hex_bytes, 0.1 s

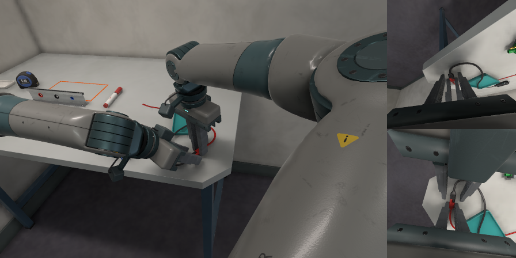R -2 441 461, 7 99 8, -71 0 71, 16. L -29 442 434, 49 72 49, -70 0 71, 40. Camera 461, -3 63 78, 100 5 0

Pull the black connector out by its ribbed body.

800800800800800800FF38017F77FF800800800FF8
